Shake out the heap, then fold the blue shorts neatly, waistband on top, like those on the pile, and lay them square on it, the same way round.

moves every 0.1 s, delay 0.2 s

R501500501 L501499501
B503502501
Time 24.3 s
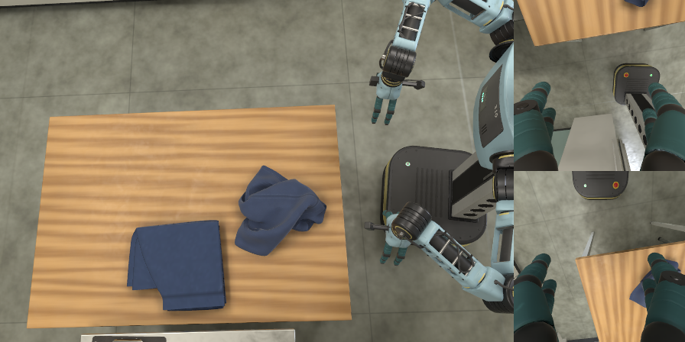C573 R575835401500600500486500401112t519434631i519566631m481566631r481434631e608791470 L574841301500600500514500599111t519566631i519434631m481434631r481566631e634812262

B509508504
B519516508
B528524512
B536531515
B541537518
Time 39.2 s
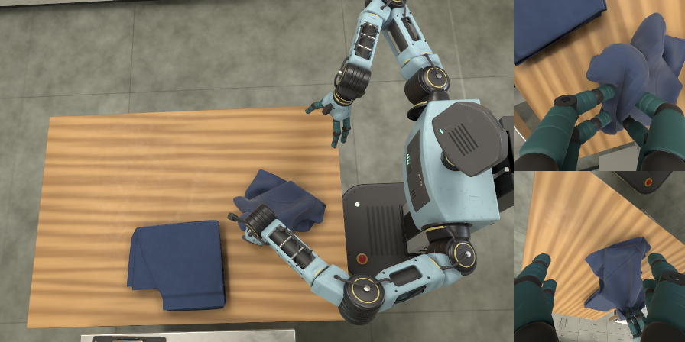C573 R534844387474595482554499416112t519434631i519566631m481566631r481434631e578807465 L482860310489599504538500592003t518530630i519511625m481509625r481527630e545793258

L510441509503500508500e516477495
L509441508503500508500e516477497
L510441507504500509500e516478497
L510441506504500510500
L509442505505500511500
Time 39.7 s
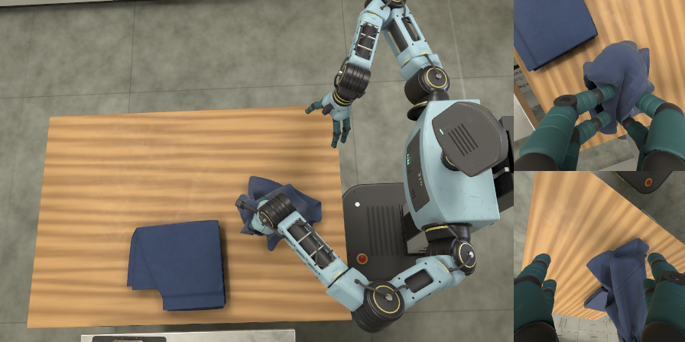C573 R534844387474595482554499416112t519434631i519566631m481566631r481434631e578807465 L485838314478597509538500592003t518530630i519511625m481509625r481527630e551783254

L509441505506500513500
L509442505506501515500
L510442504507501517500e521486491
L510442504507500517500e521486491
L510441504507500517500e520488492
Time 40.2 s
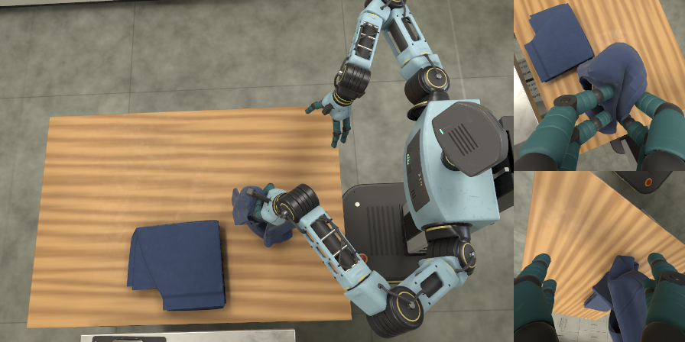C573 R534844387474595482554499416112t519434631i519566631m481566631r481434631e578807465 L488811317460590517539500592003t518530630i519511625m481509625r481527630e559776250

L510441504507500517500e517490494
L509442504507500517500e517491494
L509442504507501518500e516492495
L509442503507501518500e515492496
L509442503507500518500e514493497
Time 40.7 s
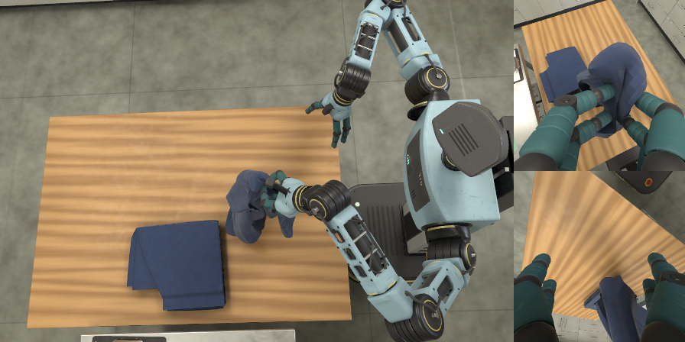C573 R534844387474595482554499416112t519434631i519566631m481566631r481434631e578807465 L491789319442577525539500592003t518530630i519511625m481509625r481527630e567770246

L509442502508500517500e513493498
L509442502508500517500
L509442502507500517500
L509442502507500518500
L508443501507500518500e509493502
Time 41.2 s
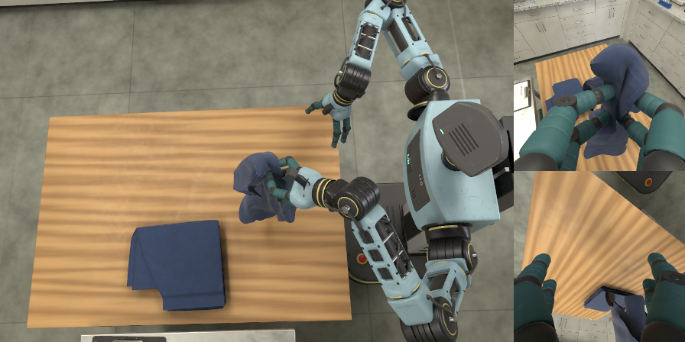C573 R534844387474595482554499416112t519434631i519566631m481566631r481434631e578807465 L494761320424555534540499592002t518530630i519511625m481509625r481527630e573767245

L508444501507501518500e509493502
L507453500506500515500
L506465500505500511500
L504480500
hold
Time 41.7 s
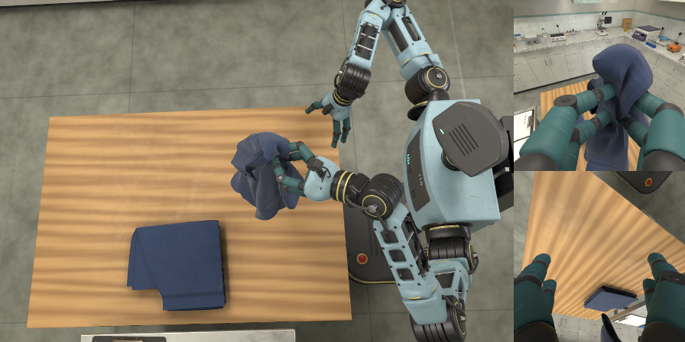C573 R534844387474595482554499416112t519434631i519566631m481566631r481434631e578807465 L496739321414534538540500591002t518530630i519511625m481509626r481527630e577764246

hold
hold
L502499499
hold
hold
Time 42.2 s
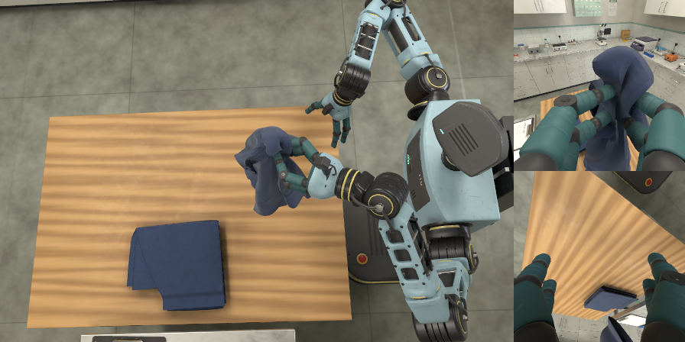C573 R534844387474595482554499416112t519434631i519566631m481566631r481434631e578807465 L497733321412527539540500591002t518530630i519511625m481509626r481527630e577763247

hold
hold
hold
hold
hold
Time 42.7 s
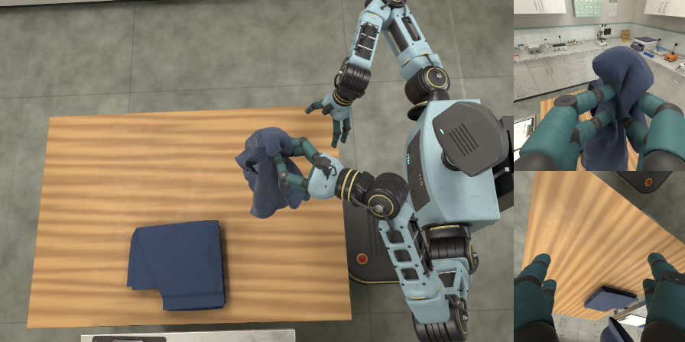C573 R534844387474595482554499416112t519434631i519566631m481566631r481434631e578807465 L497733321412527539540500591002t518530630i519511625m481509626r481527630e577763247

hold
hold
hold
hold
hold
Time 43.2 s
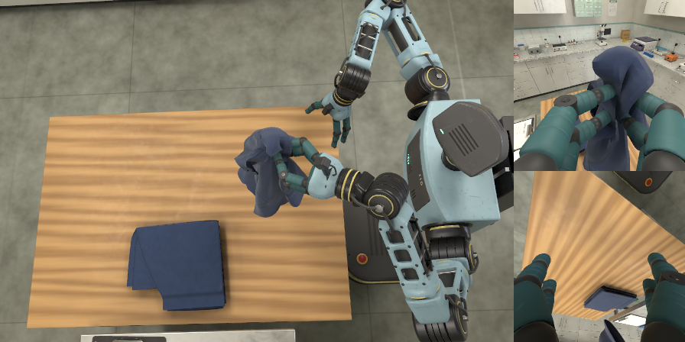C573 R534844387474595482554499416112t519434631i519566631m481566631r481434631e578807465 L497733321412527539540500591002t518530630i519511625m481509626r481527630e577763247

hold
hold
hold
hold
hold
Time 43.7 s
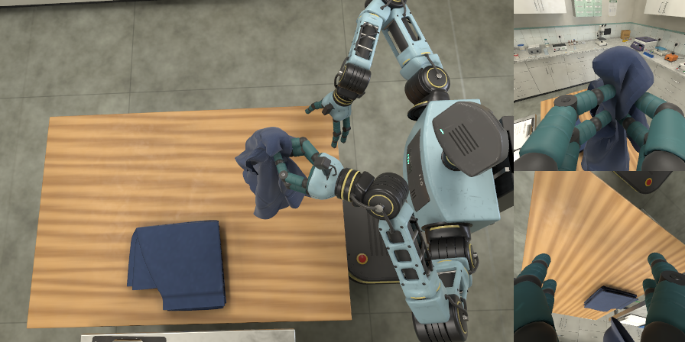C573 R534844387474595482554499416112t519434631i519566631m481566631r481434631e578807465 L497733321412527539540500591002t518530630i519511624m481509626r481527630e577763247

hold
hold
hold
hold
hold
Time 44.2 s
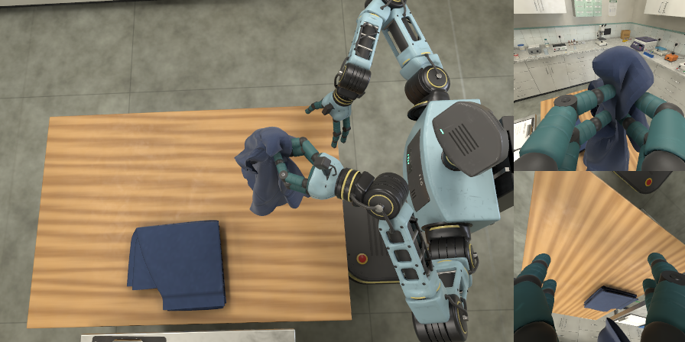C573 R534844387474595482554499416112t519434631i519566631m481566631r481434631e578807465 L497733321412527539540500591002t518530630i519511624m481509626r481527630e577763247

hold
hold
hold
hold
hold
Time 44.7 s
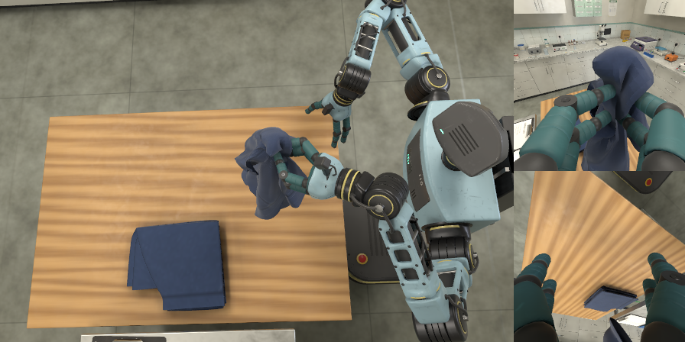C573 R534844387474595482554499416112t519434631i519566631m481566631r481434631e578807465 L497733321412527539540500591002t518530630i519511624m481509626r481527630e577763247

hold
hold
hold
hold
hold
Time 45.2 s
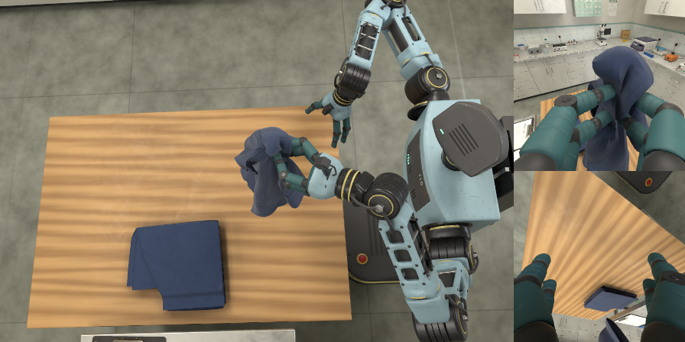C573 R534844387474595482554499416112t519434631i519566631m481566631r481434631e578807465 L497733321412527539540500591002t518530630i519511624m481509626r481527630e577763247

hold
hold
hold
hold
hold
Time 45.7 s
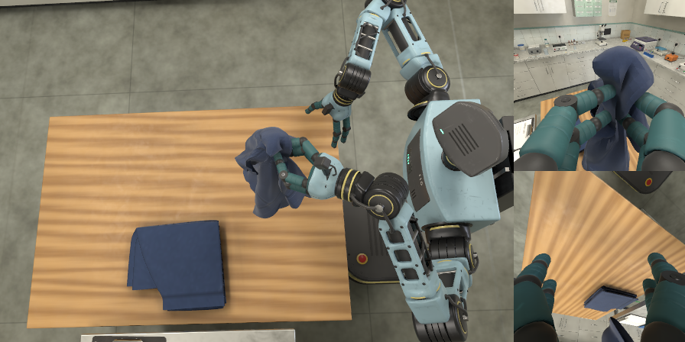C573 R534844387474595482554499416112t519434631i519566631m481566631r481434631e578807465 L497733321412527539540500591002t518530630i519511624m481509626r481527630e577763247

hold
hold
hold
hold
hold
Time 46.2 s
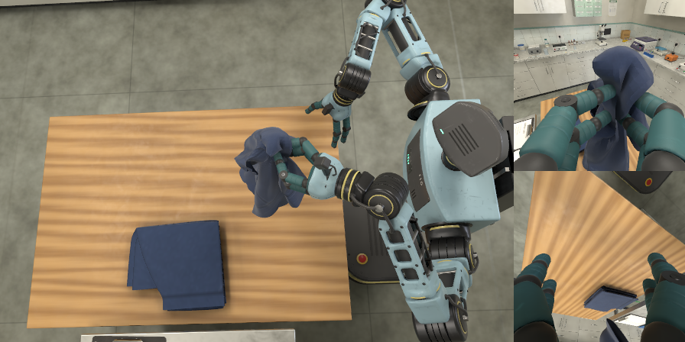C573 R534844387474595482554499416112t519434631i519566631m481566631r481434631e578807465 L497733321412527539540500591002t518530630i519511624m481509626r481527630e577763247

hold
hold
hold
hold
hold
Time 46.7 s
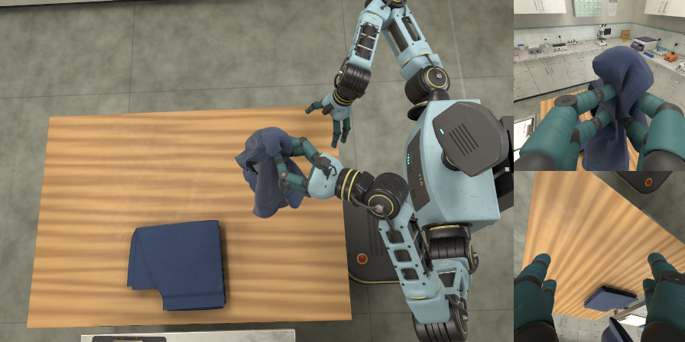C573 R534844387474595482554499416112t519434631i519566631m481566631r481434631e578807465 L497733321412527539540500591002t518530630i519511624m481509626r481527630e577763247

hold
hold
hold
hold
hold
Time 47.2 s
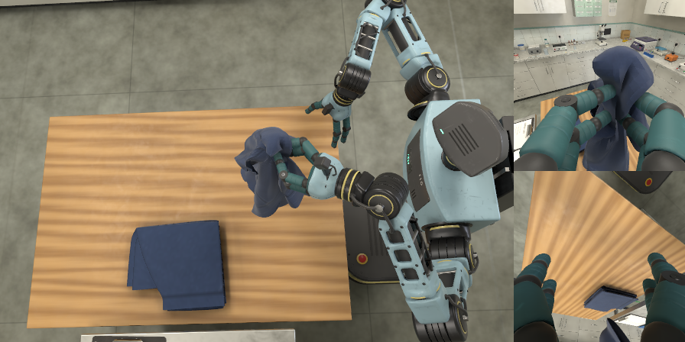C573 R534844387474595482554499416112t519434631i519566631m481566631r481434631e578807465 L497733321412527539540500591002t518530630i519511624m481509626r481527630e577763247

Li500525476
hold
hold
hold
hold
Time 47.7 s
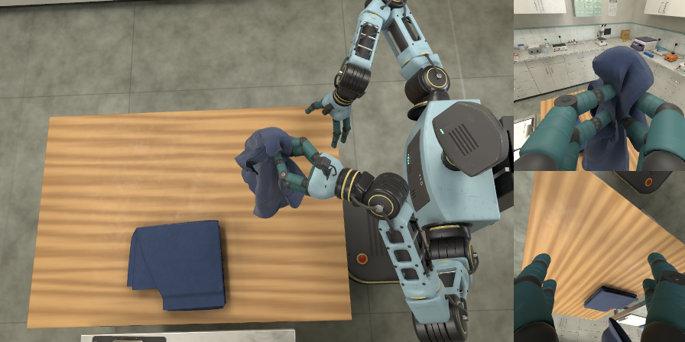C573 R534844387474595482554499416112t519434631i519566631m481566631r481434631e578807465 L497733321412527539540500591002t518530630i519511624m481509626r481527630e577763247

hold
hold
hold
hold
hold
hold
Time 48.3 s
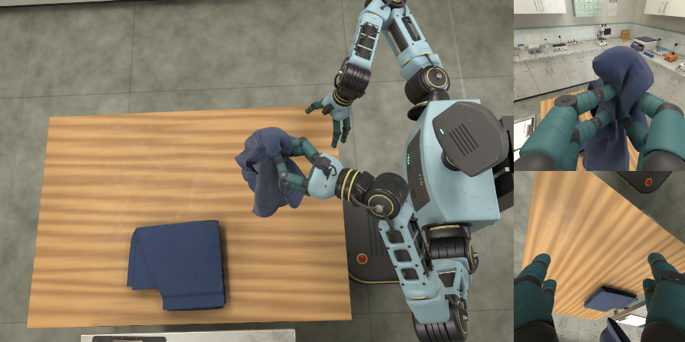C573 R534844387474595482554499416112t519434631i519566631m481566631r481434631e578807465 L497733321412527539540500591002t518530630i519511624m481509626r481527630e577763247

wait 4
R493505499499500502500t500512500i500488500m500488500r500512500 L503495503
R484511499497501505500 L505490506
R470520498495503509500t500511500i500489500m500489500r500511500 L508484511
R461527497493504512500t500510499i500490499m500490499r500510499 L510479515
R455531496492505514500t500511500i500490500m500490500r500510500 L511477518e494491520
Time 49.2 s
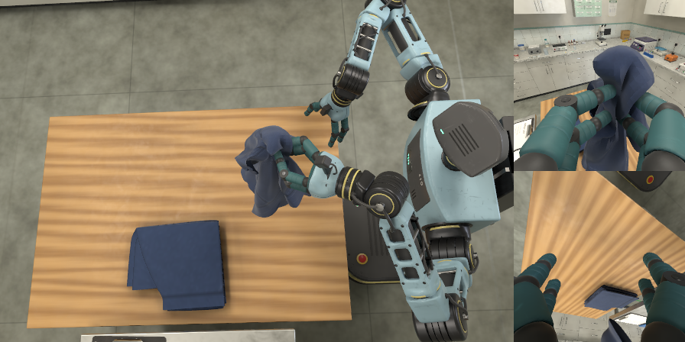C573 R532845386472594481554499416098t519444632i519557632m481557632r481443632e578808465 L497731322412527539540500591002t518530630i519511624m481509626r481527630e577763248

R453531495491505516500t500502500i500497500m500497500r500503500 L511475519e494491523
R453527493491506517500t500513500i500479500m500479500r500521500 L511476519
R456522491490506518500t500503500i500496500m500496500r500504500 L512477519
R461515490490505519500i500498500m500498500r500502500 L512479519
R467508488490504519500i500505499m500505499r500495499 L512482518
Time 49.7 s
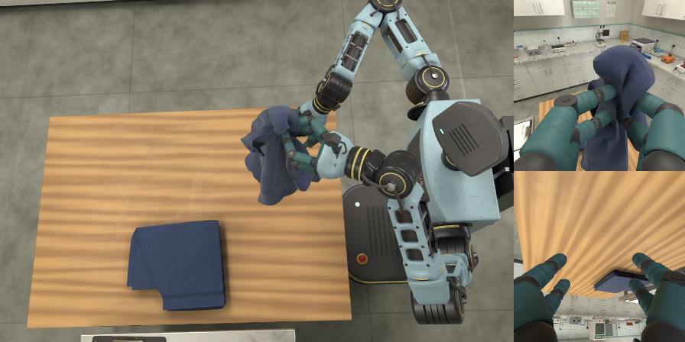C573 R512857385454585474548500412073t519455631i519545632m481545632r481455632e577813465 L501722329412527539540500591002t518530630i519511624m481509626r481527630e576758257

R470503485490503520500e491508495 L512484517
R472500483490503520500 L512485517
R473499482491503520500 L511486517
R475498480491502520500 L510486516
R477497479491502520500 L510487516e498497520
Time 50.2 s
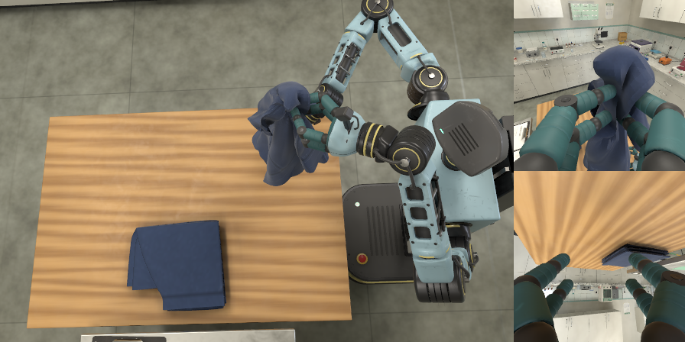C573 R496861381431565468542500409069t519457631i519543631m481543631r481457631e573818464 L506715337412527539540500591002t518530630i519511624m481509626r481527630e577754266

R478497478490502520500 L510488515e498498520
R481496479490502520500 L510489515
R483496479491502520500 L509491514
R487495479491502520500 L509492513
R490495480491503519500 L509494512
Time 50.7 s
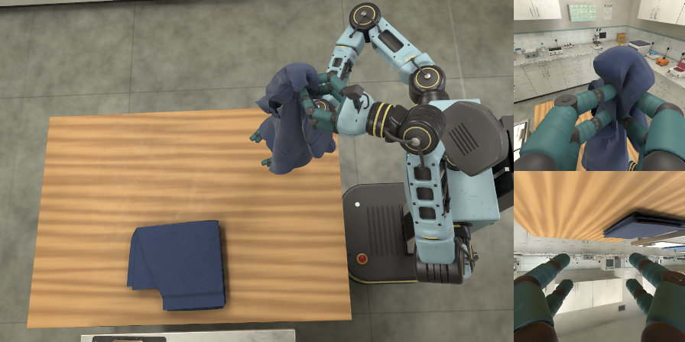C573 R485860373415539464539501408069t519457631i519543631m481543631r481457631e566825459 L510710344412527539540500591002t518530630i519511624m481509626r481527630e577752276

R494495481491502519500 L508495510
R497494482491502520500e492526483 L507497509
R500492483491502520500 L507498508
R502489483491501520500 L507499508
R503486483492501520500 L507499508501500501500
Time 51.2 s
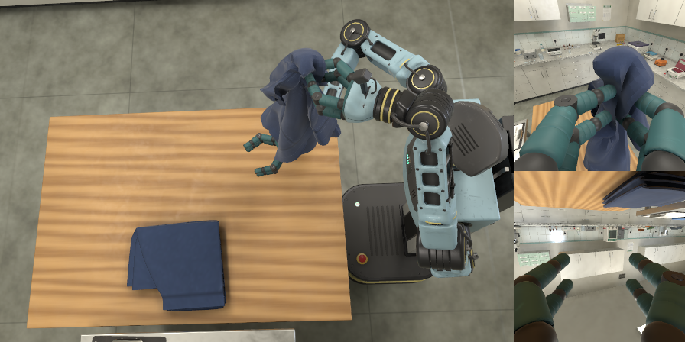C573 R480858365407510464536501407070t519457631i519543631m481543631r481457631e562836453 L513708349412527539540500592002t518530630i519511624m481509626r481527630e579751282

R505483483492501521500 L507499508
R506481483492501521500 L506499507
R507480483492501520500 L506499507
R508478485492502520500 L505499506
R509478486492502520500e491511479 L505499505
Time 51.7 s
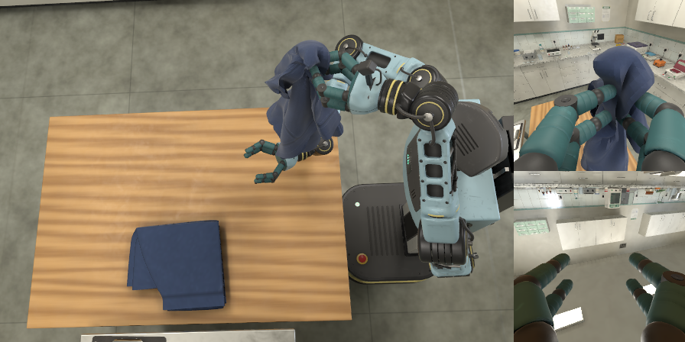C573 R480852359408482466534501406070t519457631i519543631m481543631r481457631e559845445 L515708353412526539540500591002t518530630i519511624m481509626r481527630e580751284

R510478488492501520500e491509479 L505499504
R511480489492501520500e491507480 L504499503
R512481491492501520500 L504499502
R513483493493501520500 L503499501
R515484496493501520500
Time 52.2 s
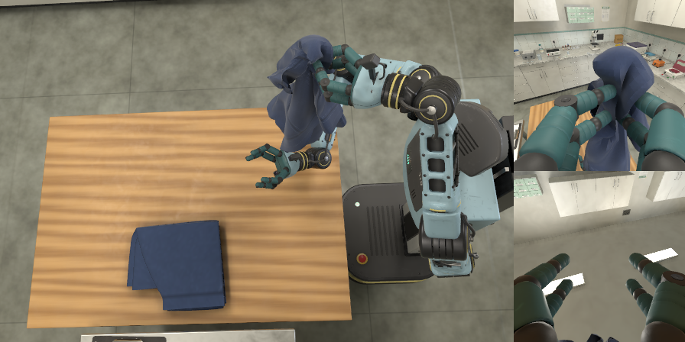C573 R483842353418450472532500405070t519457631i519543631m481543631r481457631e555850437 L516708356412526539540500591002t518530630i519511624m481509626r481527630e580751286

R517486498493501519500
R522487500493500519500
R526488502493500520500
R530488503493500520500
R533488505492500520500
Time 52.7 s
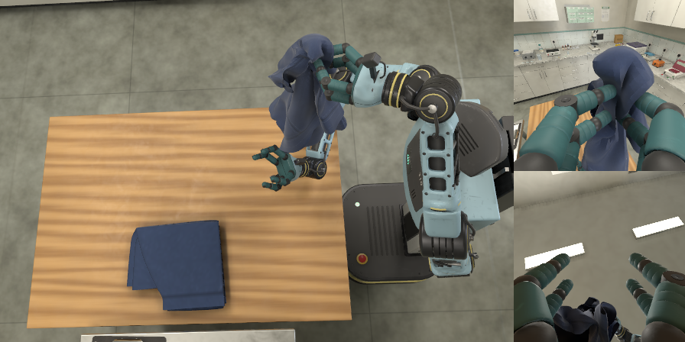C573 R490835351436426479530500405070t519457631i519543631m481543631r481457631e553853430 L516708356412526539540500591002t518530630i519511624m481509626r481527630e581751287

R536489506492500520500
R537489508493500520500
R532491507494500517500
R524494506496500512500
R514496503497500507500e497498498
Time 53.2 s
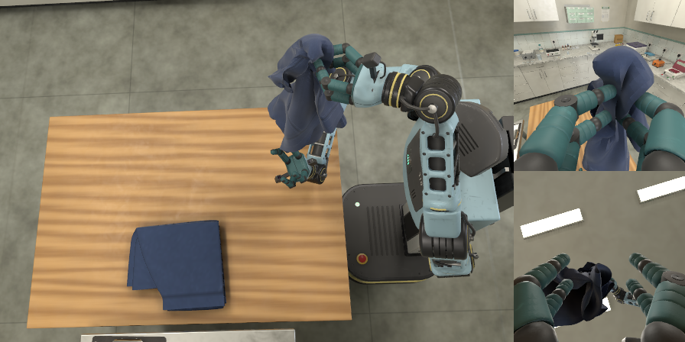C573 R504830353460409487531500405070t519457631i519543631m481543631r481457631e553855428 L516708356412526539540500591002t518530630i519511624m481509626r481527630e580751287

R507498501
hold
R501499500500500501500
hold
hold
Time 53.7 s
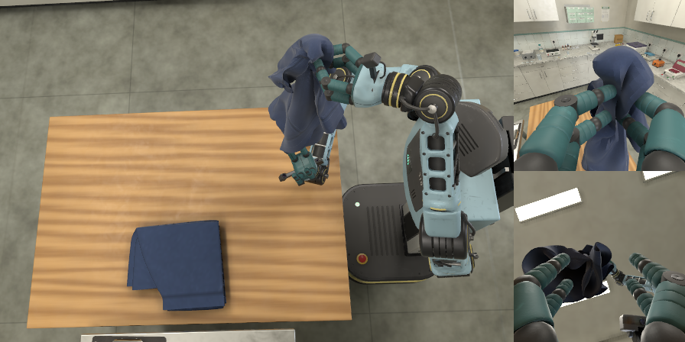C573 R510828355470405490531500405070t519457631i519543631m481543631r481457631e553855427 L516708356412526539540500591002t518530630i519512624m481509626r481527630e581751287

hold
hold
R502498499 Li500524477
hold
hold
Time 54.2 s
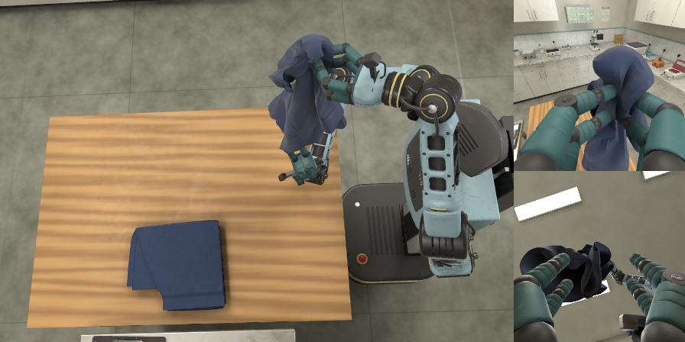C573 R510828355471405490531500405070t519457631i519543631m481543631r481457631e552855427 L517708356412526539540500591002t518530630i519512624m481509626r481527630e581751287

R502499499
hold
hold
hold
hold
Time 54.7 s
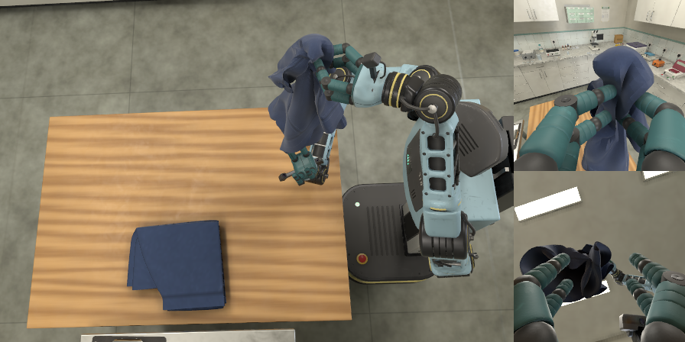C573 R511828355471405490531500405070t519457631i519543631m481543631r481457631e552855427 L516708356412526539540500591002t518530630i519512624m481509626r481527630e581751287

R499497499t500511500i500488500m500488500r500512500
R497494499
R494490498t500511500i500488500m500488500r500512500
R492488498t500512500i500488500m500488500r500512500
R491486497t500505499i500494499m500494499r500506499
R490484497t500515496i500479494m500479494r500521494
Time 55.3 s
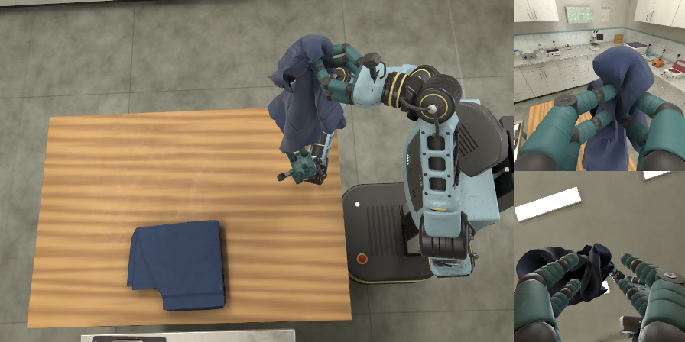C573 R509826354471405490531500405046t519469631i519531631m481531631r481469631e552854427 L516708356412526539540500591002t518530630i519512624m481509626r481527630e581751287

R491483497t500504499i500495499m500495499r500505499
R491483497t500513496i500482494m500482494r500518494
R493483497t500496502i500506503m500506503r500494503
R493483497
R493482497
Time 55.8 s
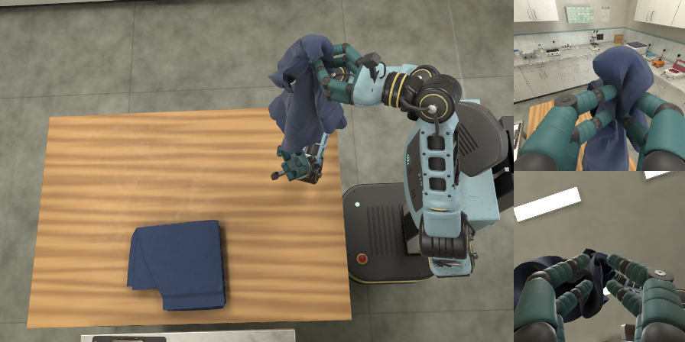C573 R504819353471405490531500405013t519484628i519514628m481514628r481486628e550852426 L516708356412526539540500591002t518530630i519512624m481509626r481527630e581751287

R494482497
R495482497
R496482497
R499482498
R502482500
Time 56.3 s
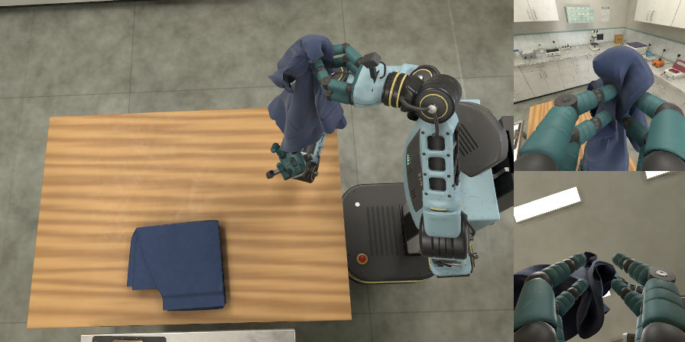C573 R501812352471405490531500405030t519477631i519523631m481523631r481477631e548849426 L516708356412526539540500591002t518530630i519512624m481509626r481527630e581751287

R504485501
R505489501
hold
R503497500
hold
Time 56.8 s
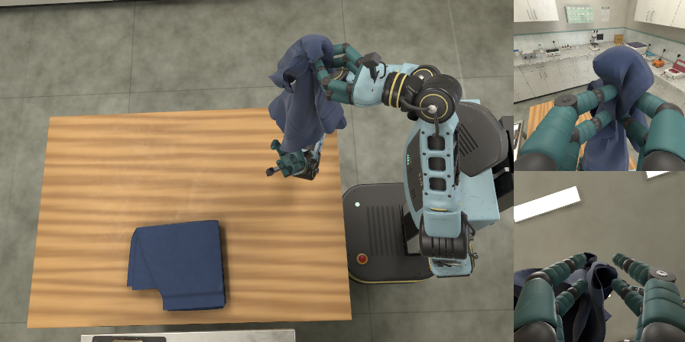C573 R502806352470405490531500405030t519477631i519523631m481523631r481477631e547847427 L517708356412526539540500591002t518530630i519512624m481509626r481527630e581751287

hold
hold
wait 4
Rt500502500i500497500m500497500r500503500
Rt500505500i500494500m500494500r500506500
Rt500505500
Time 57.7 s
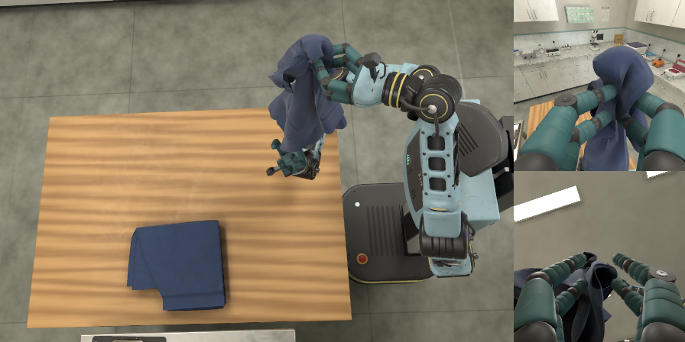C573 R502805353471405490531500405030t519477631i519523631m481523631r481477631e547847428 L516708356412526539540500591002t518530630i519512624m481509626r481527630e581751287

Rt500505500i500494500m500494500r500506500
Rt500505500i500494500m500494500r500506500
Rt500505500i500494500m500494500r500506500
Rt500505500i500494500m500494500r500506500
Rt500505500i500494500m500494500r500506500
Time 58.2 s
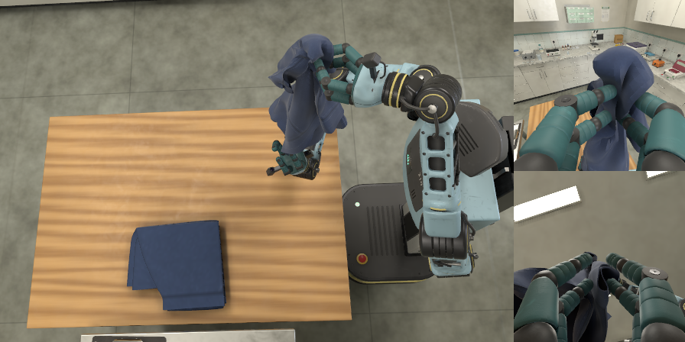C573 R502805353471405490531500405014t519485631i519515631m481515631r481485631e547847428 L516708356412526539540500591002t518530630i519512624m481509626r481527630e581751287

Rt500505500i500494500m500494500r500506500
Rt500505500i500494500m500494500r500506500
Rt500505500i500494500m500494500r500506500
Rt500505500i500494500m500493499r500508499
Rt500506499i500494499m500491498r500509498
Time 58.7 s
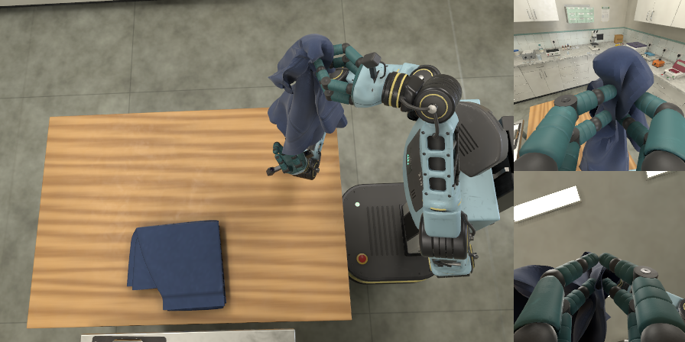C573 R502805353471405490531500405000t519492631i519507632m481509632r481491633e547847428 L516708356412526539540500591002t518530630i519512624m481509626r481527630e581751287

Rt500507499m500496498r500505498
Rt500508496i500487494m500486493r500515493
Rt500517490i500473484m500471483r500529483
Rt500526483i500460470m500459470r500541470
Rt500529479i500456462m500454462r500546461
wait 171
Lm500527474
hold
hold
hold
hold
hold
hold
hold
hold
hold
hold
hold
hold
hold
hold
hold
hold
hold
hold
hold
hold
hold
hold
hold
hold
hold
hold
hold
hold
hold
hold
hold
hold
hold
hold
hold
hold
hold
hold
hold
hold
R498499504500499497500 L499504495500501499500
R494498510500498493500e503495512 L495510490499502498500
R489497518501498487500e507492522 L490519482498503496500
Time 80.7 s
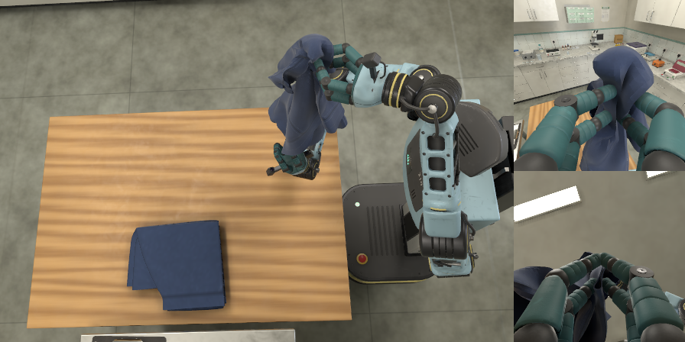C573 R502805353471405490531500405000t519497630i519505633m481508633r481493633e547847428 L516708356412526539540500591002t518530630i519512624m481509625r481527630e581751287

R485497524501497483500 L486525477497504494500
R483496527501496481500 L484530474496505493500
R483496528501496480500 L484531474496506493500
R484495527501496480500 L485531476496506493500e487513471
R485495525501496480500 L486531476496506493500e488513473
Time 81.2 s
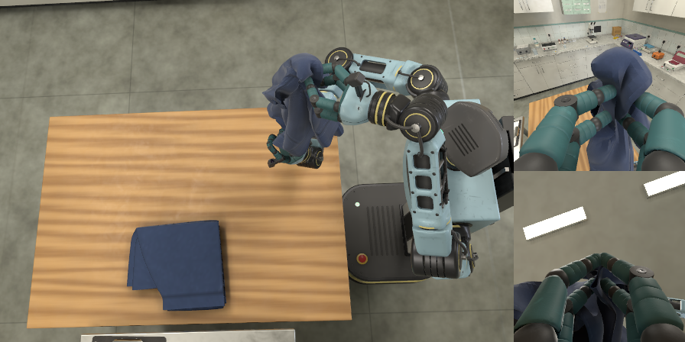C573 R496805360454412489534495406000t519497630i519505633m481508633r481493633e551844437 L511716350415532542544501590002t518530630i519512624m481509625r481527630e575753276

R486495524501496480500 L487530478495505492500e490514477
R487495522501496480500 L488530478495505492500
R489495520501496480500 L490531480495505492500
R491495518501496480500 L491531482496505493500
R493494516498497480500 L493531483497505494500
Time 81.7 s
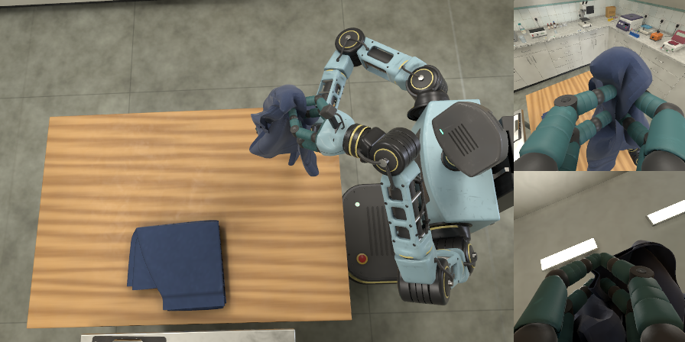C573 R489804371431429485536485408000t519497630i519505633m481508633r481493633e559838449 L504730340423544546552502586002t518530630i519512624m481510625r481527630e570758265

R494494515495499481500 L494530484497504495500m500527475
R494495513492500481500 L494530484497504495500
R494494513491500481500 L494530485497504495500
R494494513491500481500e503484506 L495530485497504495500e497513484
R494495513491500481500 L495530486497503495500i500524478
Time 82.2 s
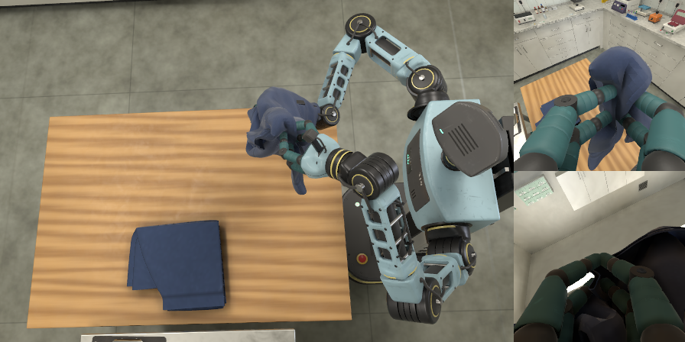C573 R485802379414451485533470411000t519497630i519505633m481508633r481493633e565832456 L500743334430552548557502582002t518530630i519512623m481510625r481527630e566765256

R495494512491500481500 L496530486497503495500
R495494512491500481500 L496530487497503495500
R495494511491500481500 L496530487497504495500
R495494510492500481500 L496530488497504495500
R496494510492500480500 L497530489497504495500
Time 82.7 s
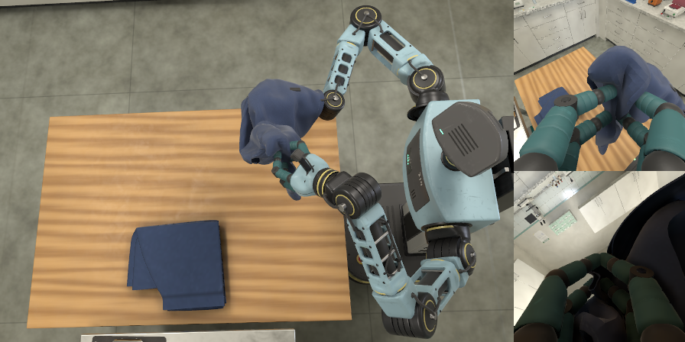C573 R482801385404474490522450417000t519497630i519505633m481508633r481492633e566826459 L498757328436559549562502579002t518530630i519512623m481510625r481527630e564771249

R497493509491500480500 L498530490497503495500
R498493508491500481500 L498530490497503495500
R498494507491500481500 L498529491497503495500e499510491
R498494506491500481500 L499529492497504495500
R499494504491500481500 L499528494497504496500
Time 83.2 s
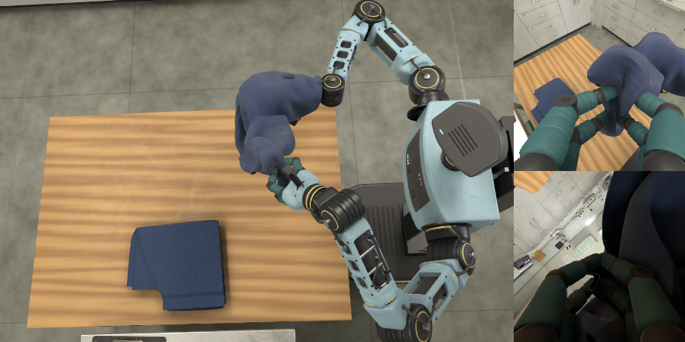C573 R479799389400500491506435425000t519497630i519505633m481507633r481492633e566820460 L495770323442565549566501576002t519530630i519512623m481510625r481527630e563777244

R500495503493500484500 L500524496498503496500
R501496501495500488500 L501517497498502497500
hold
L502503499
hold
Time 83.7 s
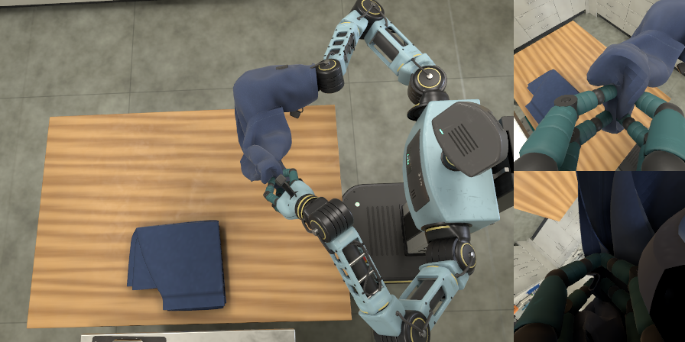C573 R478798391403523490489427433000t519497630i519505633m481507633r481492633e564816458 L494781321448570549569500573002t519530630i519512623m481510625r481527630e562781241

hold
hold
R501499500
hold
hold
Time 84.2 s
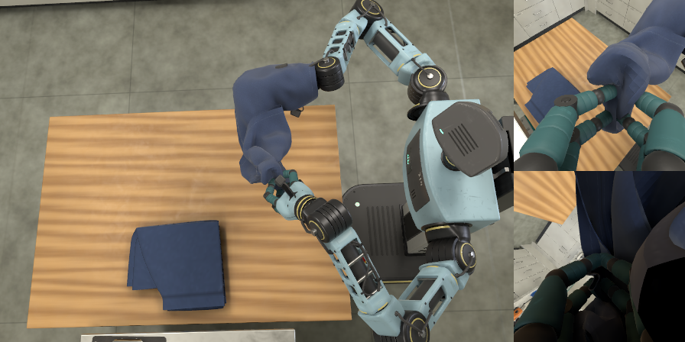C573 R479798391404526490487426434000t519497630i519505633m481507633r481492633e563816458 L494782321449571549569500572002t519530630i519512623m481510625r481527630e562782241

hold
hold
hold
hold
hold
hold
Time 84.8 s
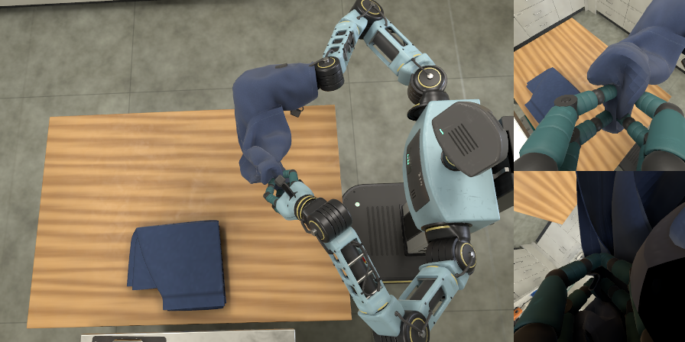C573 R479798391404526490487426434000t519497630i519505633m481507633r481492633e563816458 L494782321449571549569500572002t519530630i519512623m481510625r481527630e562782241

hold
hold
hold
hold
hold
